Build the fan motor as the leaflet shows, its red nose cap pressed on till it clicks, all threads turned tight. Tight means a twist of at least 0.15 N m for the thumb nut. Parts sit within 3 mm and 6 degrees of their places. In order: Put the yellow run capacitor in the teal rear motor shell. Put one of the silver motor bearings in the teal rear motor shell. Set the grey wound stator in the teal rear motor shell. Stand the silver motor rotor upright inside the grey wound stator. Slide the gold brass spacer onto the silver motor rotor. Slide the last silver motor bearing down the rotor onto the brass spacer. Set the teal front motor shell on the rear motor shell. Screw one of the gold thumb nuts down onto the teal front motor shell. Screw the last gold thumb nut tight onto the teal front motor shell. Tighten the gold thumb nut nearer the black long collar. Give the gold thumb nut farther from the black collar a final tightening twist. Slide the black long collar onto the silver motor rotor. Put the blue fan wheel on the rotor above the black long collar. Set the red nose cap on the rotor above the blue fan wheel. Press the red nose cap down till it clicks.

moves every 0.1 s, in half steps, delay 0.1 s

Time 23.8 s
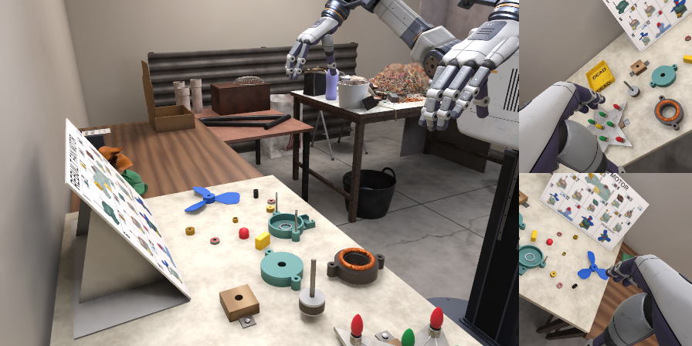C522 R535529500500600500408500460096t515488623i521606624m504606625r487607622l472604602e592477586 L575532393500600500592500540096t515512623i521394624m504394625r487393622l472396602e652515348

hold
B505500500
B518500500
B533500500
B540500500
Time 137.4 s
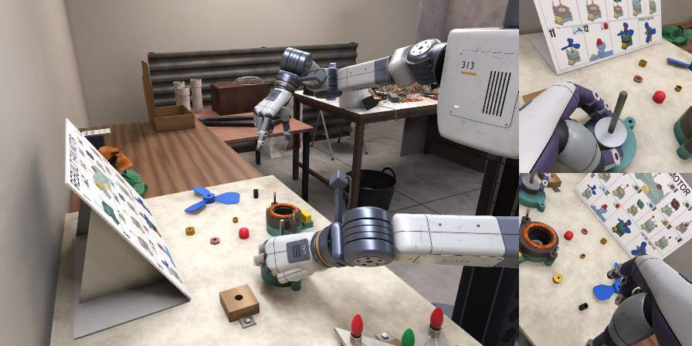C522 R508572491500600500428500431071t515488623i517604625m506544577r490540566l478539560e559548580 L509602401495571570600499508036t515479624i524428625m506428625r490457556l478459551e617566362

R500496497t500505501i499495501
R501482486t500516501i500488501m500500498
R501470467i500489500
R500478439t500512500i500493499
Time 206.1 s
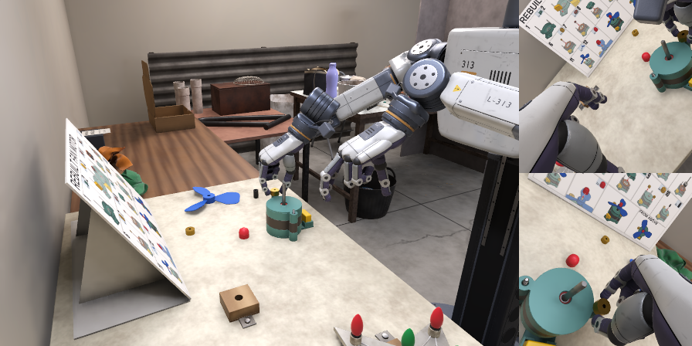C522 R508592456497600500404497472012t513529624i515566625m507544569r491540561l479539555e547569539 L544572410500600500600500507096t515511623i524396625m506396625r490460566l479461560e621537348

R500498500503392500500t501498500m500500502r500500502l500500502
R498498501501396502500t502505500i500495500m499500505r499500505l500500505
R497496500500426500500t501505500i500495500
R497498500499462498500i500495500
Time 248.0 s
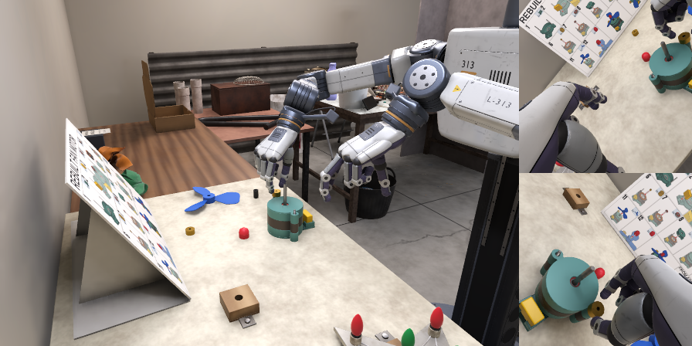C522 R508589456497600500436498423014t514526624i516568626m507544573r490540564l478539558e543546556 L544572410500600500600500507096t515511623i524396625m506396625r490460566l479461560e622537348

hold
R500500500500500500500l501500501
Rt500499500i500501500
Rt500493501i501509501m499500508
Rt500480502i501521502m498505527
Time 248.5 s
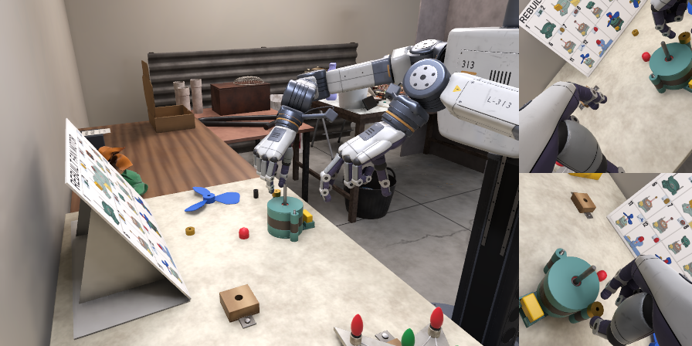C522 R508588456497600499439498421014t515526624i515568626m507544574r490540566l479539560e543546557 L544572410500600500600500507096t515511623i524396625m506396625r490460566l479461560e622537348

Rt500469500i504528500m498536546
Rt500470497i508527497m499557540
Ri507517497m501548521
Rm504530503
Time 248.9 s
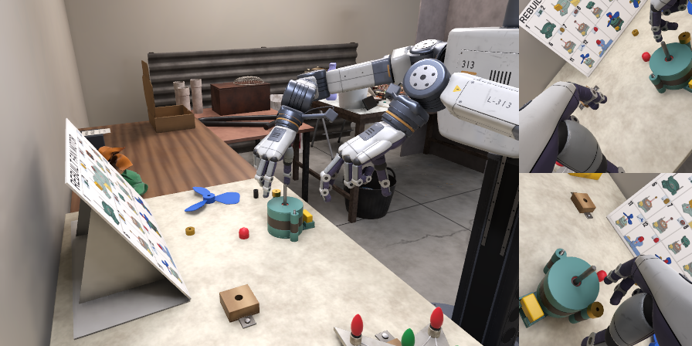C522 R508588456497600499439498421075t515497625i520597626m503576622r490540566l479539560e543546556 L544572410500600500600500507096t515511623i524396625m506396625r490460566l479461560e621537348

Rm502513499
hold
Rt500501501i500498501m500498500
Rt500518502i500486501m500487501 L490506503508502501500
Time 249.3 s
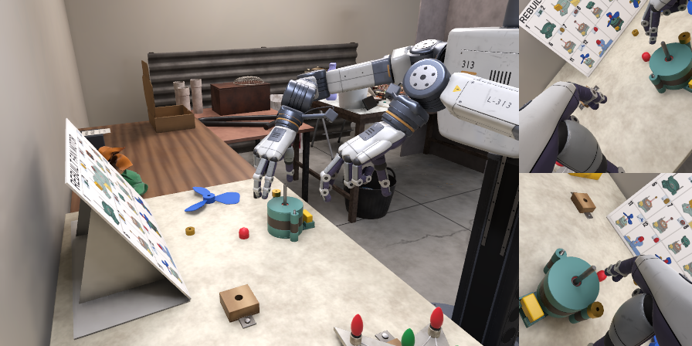C522 R508588456497600499439498421096t515489623i524606624m506606625r490540566l479539560e543546556 L544572410500600500600500507096t515511623i524396625m506396625r490460566l479461560e621537348

Rt500517502i500489501 L475514511521504500500
Ri500490499m500488500 L463522516530504498500
Rt500508499i500491499m500489499 L458524518534506500500
Rt500510500i500489500m500488500 L456526519537506500500
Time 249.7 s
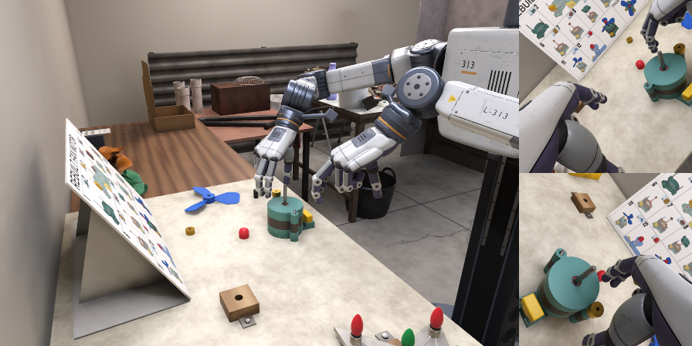C522 R508588456497600499439498421073t515505625i523593626m506593626r490540566l479539560e543546556 L539574412501599513600498504096t515511623i524396625m506396625r490460566l479461560e622540349

Rt500512500i500487500m500488500 L456526519537506500500
Rt500511500i500487500m500488500 L459526520534506500500
Rt500509500i500488500m500488500 L460526518534504500500
Rt500508500i500495500m500495500 L459526520535504501500
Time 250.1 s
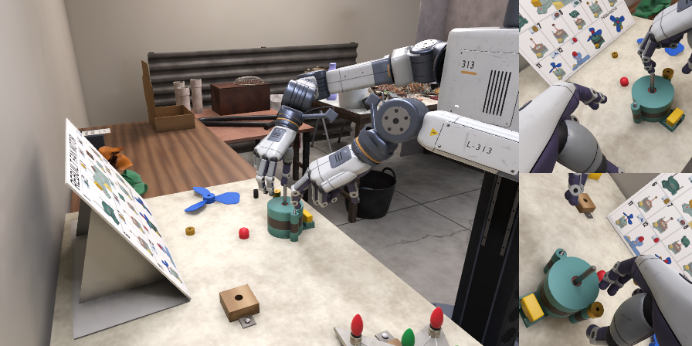C522 R508588456497600500439498421045t515517625i523577625m506577625r490540566l479539560e543546556 L530580417503593538600497499096t515511623i524396625m506396625r490460566l479461560e620548351

Rt500503500i500495500m500495500 L458526518535504501500
Rt501500500i500499500m500499500 L459526517533504501500
Rt501504499i500496500m500496499r500500499l500500499 L459526517533504501500
Rt500502500i501500500m500499500r500501500l500499500 L462526520533506501500
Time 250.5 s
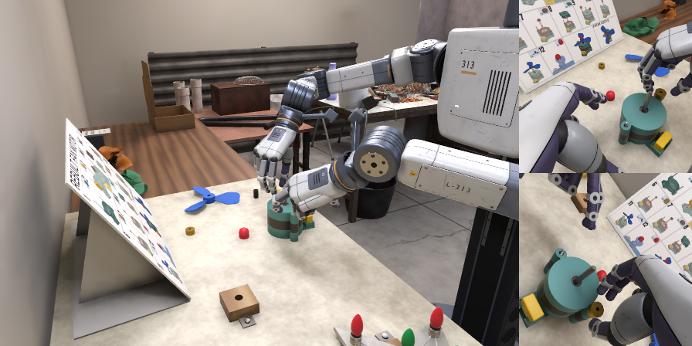C522 R508588456497600500439498421031t515523625i523569625m506569625r490540566l479539560e543546556 L521585422505580560600498495096t515511623i524396625m506396625r490460566l479461560e618557357

Rt500507498i500497499m500497499r500500499l500500499 L464526520531506499500
Rt499500500i500501500m500501500r500500501l500500501 L468524525528504499500
Rt500499500i500501500m500501500 L474522528524502500500
Ri500501501 L482520534516502500500
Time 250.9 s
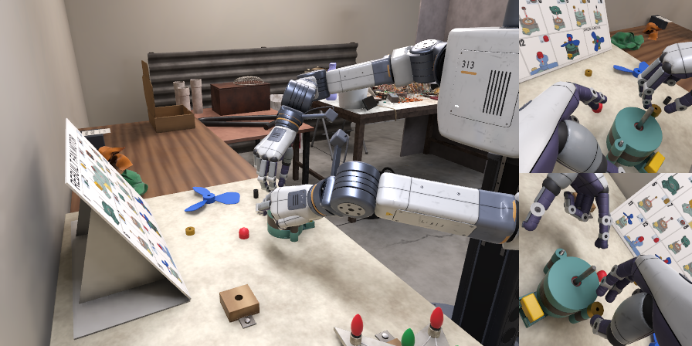C522 R508588456497600500439498421024t515528624i524567625m506567625r490540566l479539559e543546556 L514589428508564576600499490096t515511623i524396625m506396625r490460566l479461560e613565366

L491518539508502501500e487512522
Rl500500499 L498516541503500500500
L503516540
L504514536
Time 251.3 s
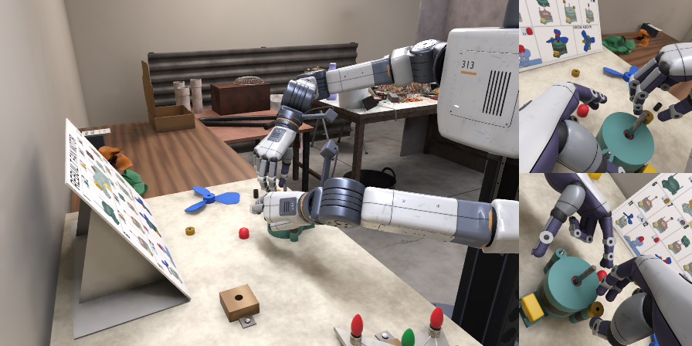C522 R508589456497600500439498421028t515526624i524568626m506569625r490540566l479539560e543546556 L511593436509558581599500489096t515511623i524396625m506396625r490460566l479461560e610569371

L504514529
L501512523
L502510517
L501506510
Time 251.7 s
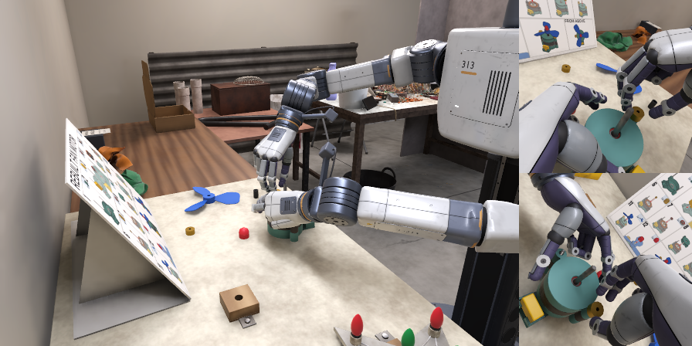C522 R508588456497600499439498421028t515526624i524568626m506569625r490540566l478539559e543546556 L512596442509558581599500489096t515511623i524396625m506396625r490460566l479461560e610571373

hold
hold
Lr500500501
Lt500498501i500501501m500501500
Lt500492501i500506501m500505500
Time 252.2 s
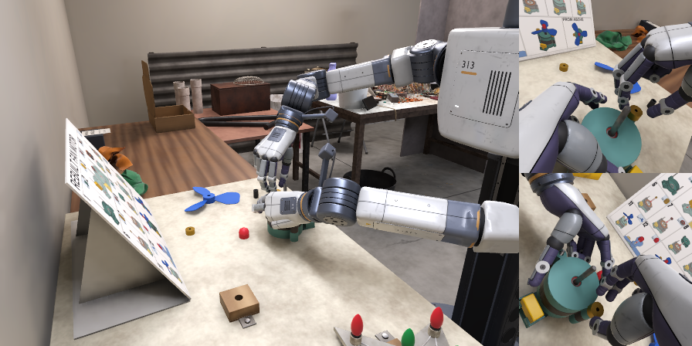C522 R508588456497600499439498421028t515526624i524568626m506569625r490540566l478539559e543546556 L512597443509558581599500489096t515511623i524396625m506396625r490460565l479461560e610571374

Li500505501
Lt500495500m500505500
L500502503t500500501i500495498m500505500
Li500493498m501505500
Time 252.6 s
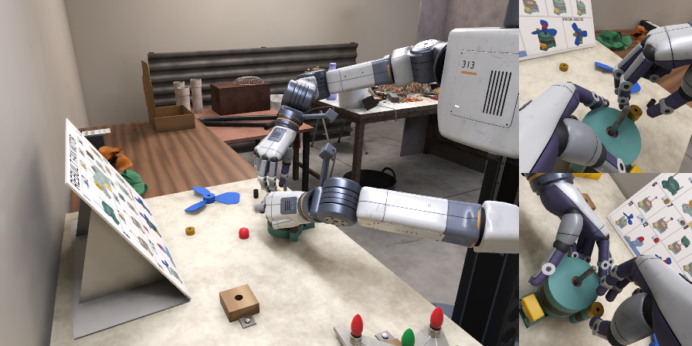C522 R508588456497600500439498421028t515526624i524568626m506569625r490540566l478539559e543546556 L512597443509558581599500489091t515509623i524403627m506401625r490460566l479461560e610571374

Lm501505500
Lm500505500
Lm500505500
Lt500498500m500501500
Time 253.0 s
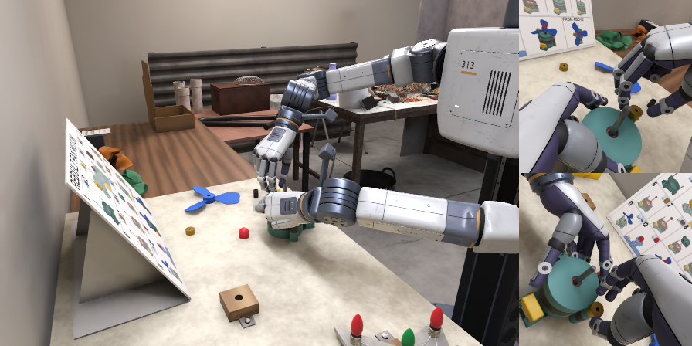C522 R508588456497600500439498421028t515526624i524568626m506569625r490540566l478539559e543546557 L512597443509558581599500490090t515508624i524398626m507407625r490460566l479461560e610571374

Lt500490502i500502501m500504500r500500499l500500499
Lt500483503i500506502m500508500r500500497l501500497
Lt500480503i500508502m500510499
Lt501483502r500500497l501500497
Lt501483502i500504501m500512499r500500497
Ll500500498
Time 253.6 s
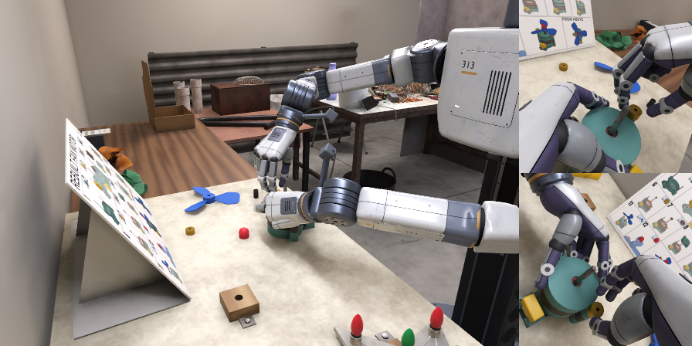C522 R508588456497600500439498421028t515526624i524568626m506569625r490540566l478539559e543546556 L512597443509558581599500489080t514501626i524404627m507408625r490460562l479461557e610571374

Lr500500497l500500498
Lt502484501l500499498
hold
Lr500499498l500499498
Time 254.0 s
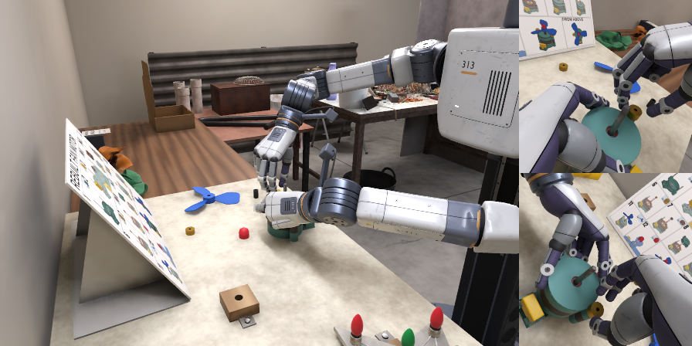C522 R508588456497600499439498421028t515526624i524568626m506569625r490540566l478539559e543546556 L512597443509558581599500489080t515501626i524405627m507408625r490460559l479460554e610571374

hold
hold
Lr499499499l500499499
hold
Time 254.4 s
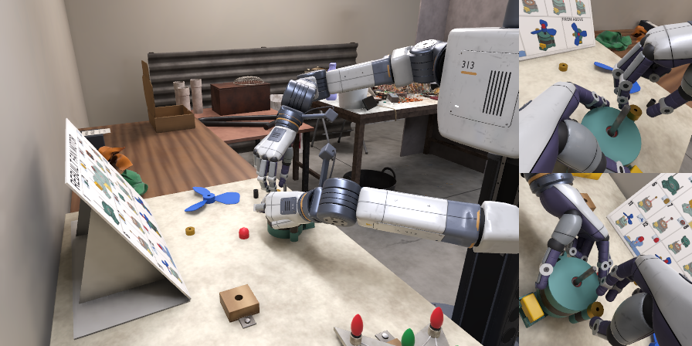C522 R508588456497600499439498421028t515526624i524568626m506569625r490540566l478539559e543546556 L512597443509558581599500489080t515501626i524405627m507408625r491459557l479459552e610571374

hold
R501514502 Lt502484502i499503500r500498499
R504524502t500504500i500493499m500496500e501502502
R501518502
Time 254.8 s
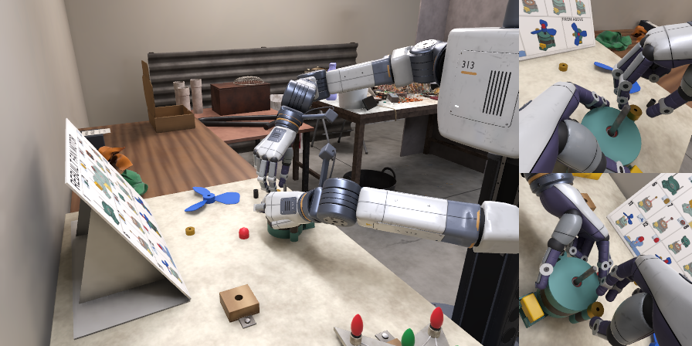C522 R508589456497600499439498421028t515526624i524568626m506569625r490540566l478539559e543547557 L512597443509558581599500489080t515501626i524405627m507408625r490458556l478458551e610571374

R500504500t500504500m500496500
Rt500504500i500496500m500496500
Ri500501500m500496500
Rt500499500i500501500m500501500
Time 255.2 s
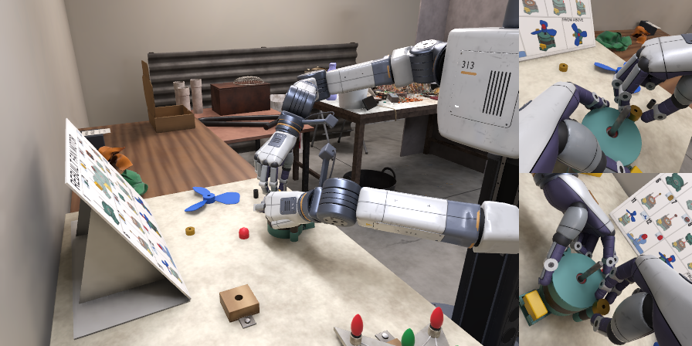C522 R509592456497600499439498421017t515530624i524562625m506564625r490540566l478539559e543547557 L512597443508558581599500490080t515502626i523405627m507408625r490457556l478458551e610571374

Rt501510497i499495498m500496498r500500498
Rt502521493i498489497m499490496r500500497l501500497
Rt501517495i499492498m500491497r500500497
Rt501517494i499492497m500491496r500500497
Rt501518493i498492497m500491496r500500497l501501498
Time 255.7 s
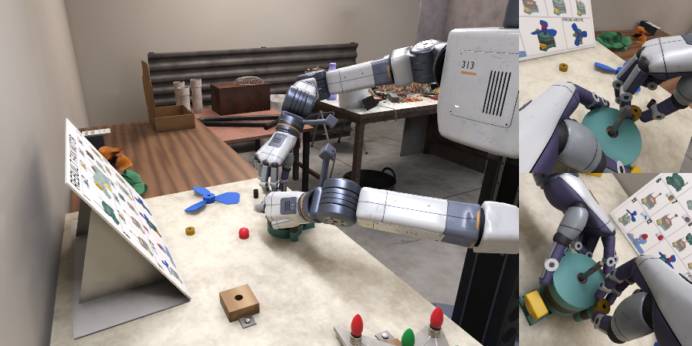C522 R509592456497600499439498421013t515533624i524560625m506563625r490540564l479539557e543547557 L512597443508558581599500490080t515502626i523405627m507408625r490457556l478458551e610572374

Rt502521493i498490497m499489496r500500497l501501498
Rt501521492r500500497l500500498
R500500500500502500500t502522492r500500497l500500498
R498500501500518500500i498489496m500488495l500500498
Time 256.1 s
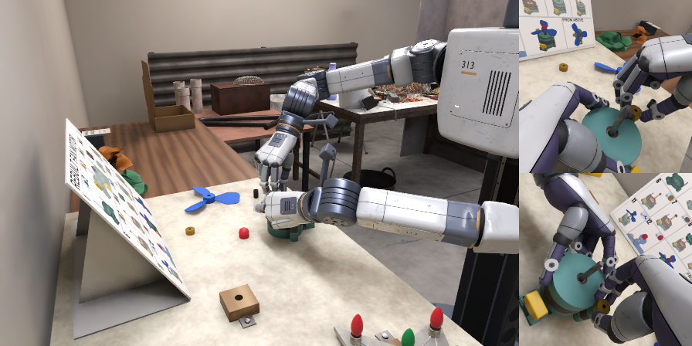C522 R509592456497600499439498421013t515533624i524560625m506562625r490540560l479540554e543547557 L512597443508558581599500490080t515502626i523405627m507408625r490457556l478458551e610572374

R500500500500536500500t502523491r500501498l500501498
R500500500500544500500
R498500501499546498500t503524490m499487494r500501499l500501499
R498500501497546500500r499501499l500501499
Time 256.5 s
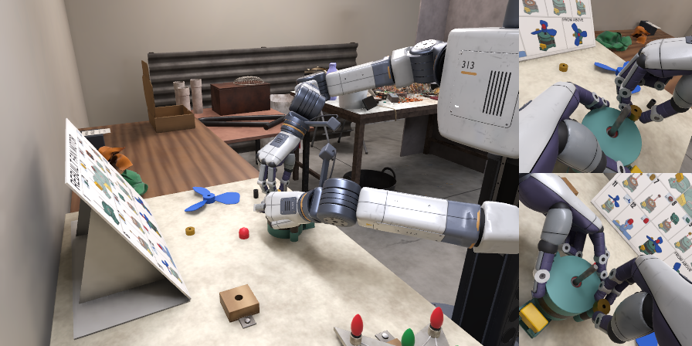C522 R509592456497600500421497439013t515533624i524559625m506563625r491541558l479541552e542548554 L512597443508558581599500490080t515502626i523405627m507408625r490457556l478458551e610572374

R498500501498546501500t503524491i498489496
R498500501500546500500r500501499
R498500501500546500500
R500500503500546500500t504527489i497487495m500486494r500502499e491504462
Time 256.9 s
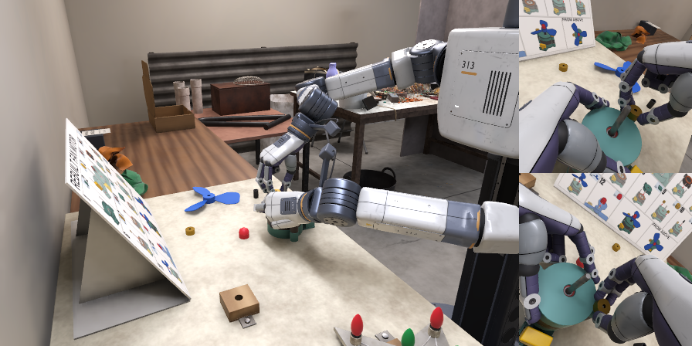C522 R509592456497600499405497469012t514534624i524559625m505562625r490542557l478542551e541551548 L512597443509558581599500489080t515502626i523405627m507408625r490457556l478458551e610572374

R500500503499546498500t504527488m500485493
R500500503499544498500
R500500503500544500500
R500500503500546500500
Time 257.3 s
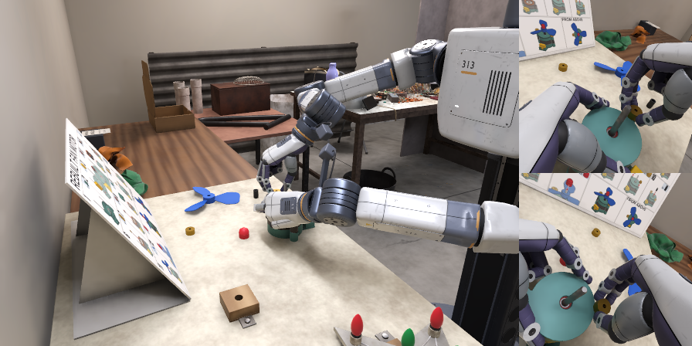C522 R509592456497600499400497501012t513534623i524559625m506563625r490543556l478542551e540553540 L512597443509558581599500489080t515502626i523405627m507408625r490457556l478458551e610571374

R500500503500544500500
R500500503500528500500t508527489
hold
Rt511527488
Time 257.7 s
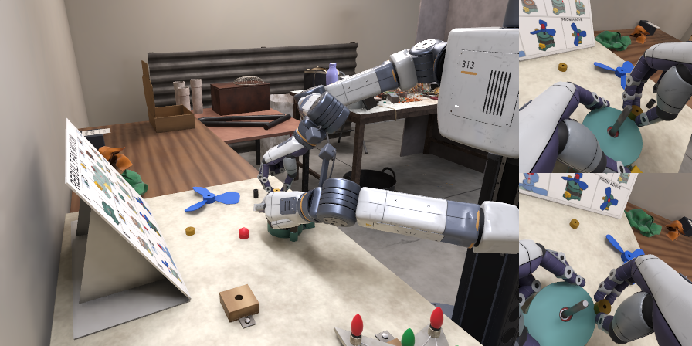C522 R509592456496600499403497526012t510534623i524558625m506563625r490543556l478542551e539556532 L512597443509558581599500489080t515502626i524406627m507408625r490457556l478458551e610571374

hold
R500500500500500500500
hold
Rt512528489 L500500500t503483502i499502500m499511499
hold
Rt511524491i498489496m499486494
R498500501500498500500t505510497i499495498m500494498
R498500501502492499500t500499500i500501500m500501500
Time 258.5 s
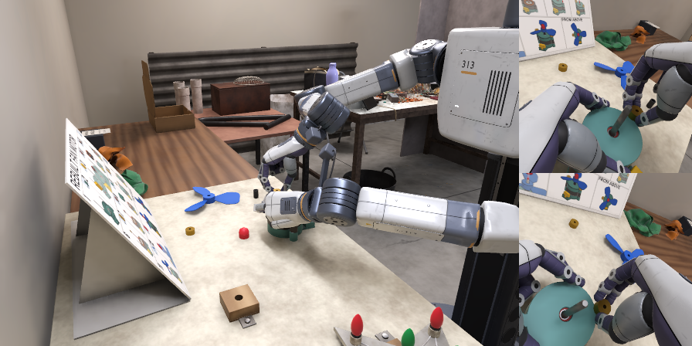C522 R509592456496600500403496526012t510534623i524558625m506563625r490543556l478542551e539556532 L512597443509558581599500489080t515502626i524406627m506408625r490457556l478458551e610571374

R498500501502462499500t500497500i500503500m500503500
R498500501502424499500t500496500i500505500m500505500
R501500502503400500500t502494500i500508500m500506500r500498503l500499501e510474592
R501500502503394500500t504495500m500503500r500497504l500498505
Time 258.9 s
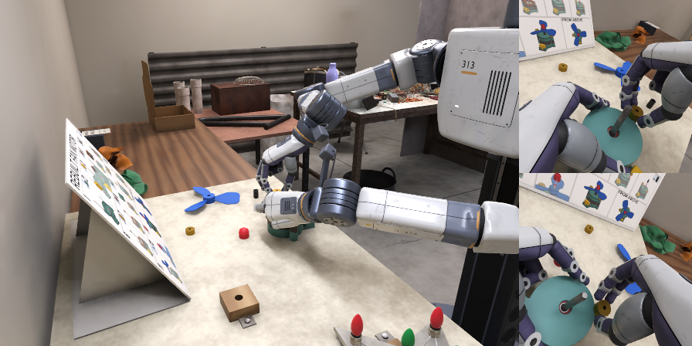C522 R508592456497600500400497498019t510529624i524561625m506566625r490543556l478542551e540554540 L512597443509558581599500489080t515502626i524405627m506408625r490457556l478458551e610571374

R503500500503396500500r500498506l500499504
R502500499500398500500t503499501m500499500l500499503
R499498498498430501500i499501501l500500502
R497498500498470501500t501501500r500500502
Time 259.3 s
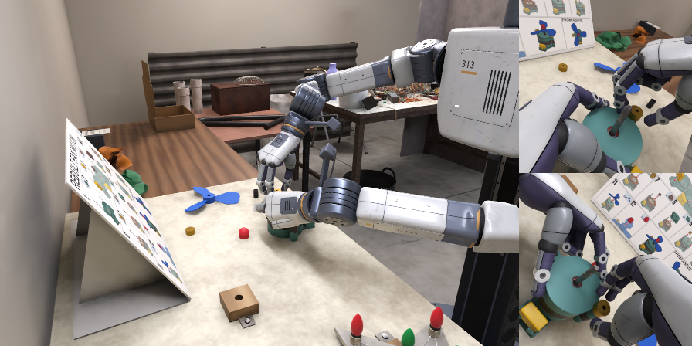C522 R509592456497600501429498429029t514524624i524567625m506569625r490540562l478540555e543549555 L512597443508558581599500489080t515502626i523406627m506409625r490457556l478458551e610571374

Rt500501500r500500502l501500502
Rr500500502
Rr500500502l501500502
Rr500500502
R503502500
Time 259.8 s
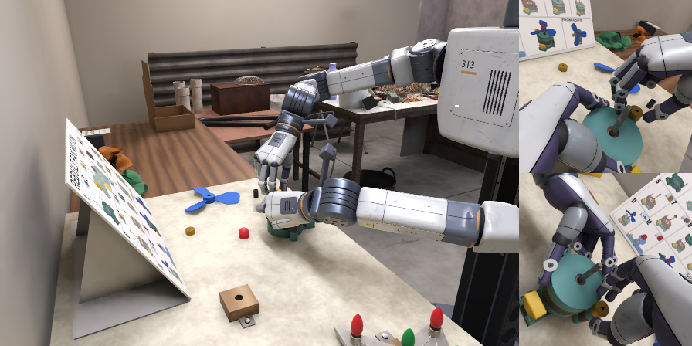C522 R508592456496600500439498421028t515525624i523568626m506568625r490540565l479540559e543548557 L512597444508558581599500489080t515502626i523406627m506409625r490457556l478458551e610571374

Rl500499501
hold
Ri501500500
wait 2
R501500502502500496500t500505500i500494500m500495500
R501500504500500494500
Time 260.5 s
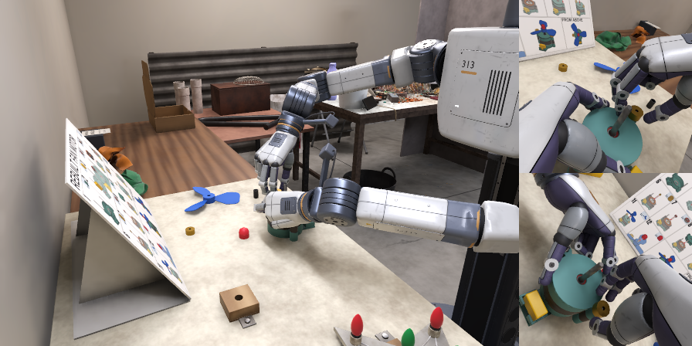C522 R509592456497600500439498421028t515526624i524568626m506568625r490540566l479539560e543548557 L512597444508558581599500489080t515502626i523406627m506409625r490457556l478458551e610571374

R500500503499500496500t500505500i500493500m500495500
Rt500504500i500494500m500495500
Rt500504500i500494500m500499500
Rt500505499i499496499m500497499
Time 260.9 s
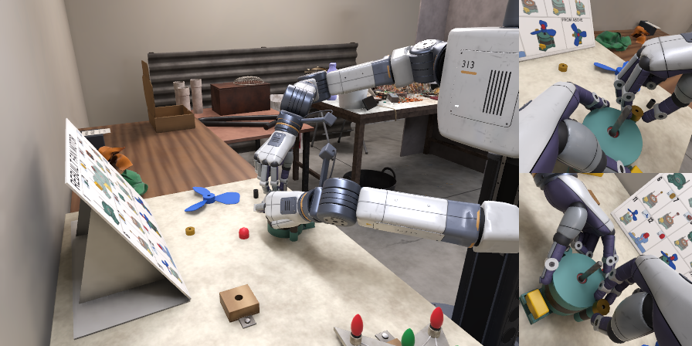C522 R509592457499600499439499421016t515531625i524561626m506563626r490540566l479539560e543548557 L512597444509558581599500489080t515502626i523406627m506409625r490457556l478458551e610571374

Rt502516494i498492496m500492496r500500498l500501498
Rt503526489i497487494m499487494r500500497l501500497
R500500500502502499500t502521492i498489496m499489495r500500497l501501497
R500500500500516500500r500500497l501501497 Lt502484502
R500500500500532500500t503519493r500500497e495498491
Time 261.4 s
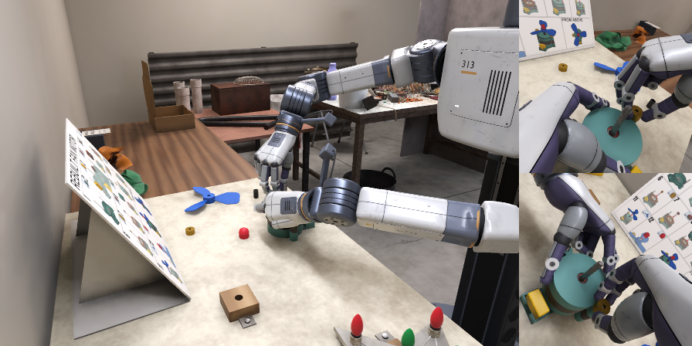C522 R509592457500600500439500421013t515533624i524559625m505562625r490540563l479539557e543548557 L512597444508558581599500489080t515502626i523406627m506409625r490457556l478458551e610571374

R500500500500538500500r500500497l500500498
R498500501500540500500r500500497l500500498
R498500501500540500500
R497500503500540500500t504522491i498490496m500487494r500501497l500501498
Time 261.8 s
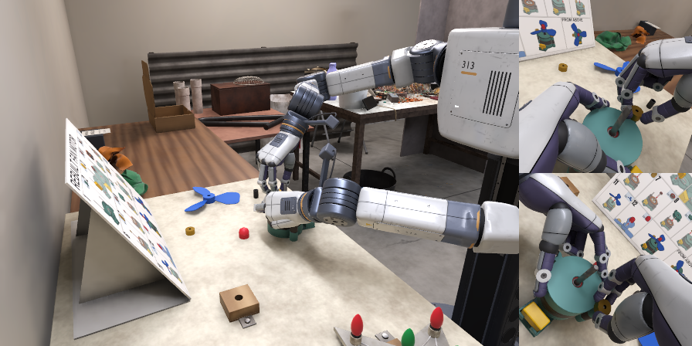C522 R509592456500600499421499439012t514533624i524558625m505563625r490540560l479540554e542548554 L512597443509558581599500489080t515502626i523406627m506409625r490457556l478458551e610572374

R497500503500540500500t505525490i497490496m500485493l500501498
R497500503502540499500t506527488i497488495m500483492
R497500503502540499500r499501499l500501499
R498500504501538502500
